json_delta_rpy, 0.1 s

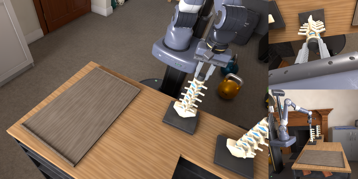R 396 248 276, 0 0 -100, 29 -96 0, 28. Base. Camera 988 310 716, -59 -35 -73, -59 80 9

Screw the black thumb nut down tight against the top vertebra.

{"arm": {"rotation": {"roll": 0.0, "pitch": 0.0, "yaw": -11.6}, "grip": 0.00}}
